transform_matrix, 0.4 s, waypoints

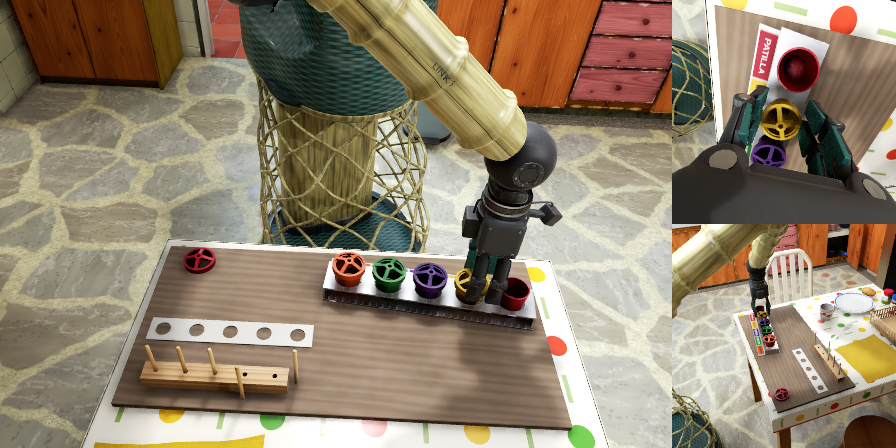R 665 -32 780, 1 0 -100, 87 -49 0, 50. Camera 1096 -445 1401, -68 26 -68, 35 94 2
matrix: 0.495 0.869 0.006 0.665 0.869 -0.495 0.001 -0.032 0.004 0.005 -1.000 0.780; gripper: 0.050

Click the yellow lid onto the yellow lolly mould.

matrix: 0.495 0.869 0.005 0.665 0.869 -0.495 0.000 -0.033 0.002 0.004 -1.000 0.779; gripper: 0.061
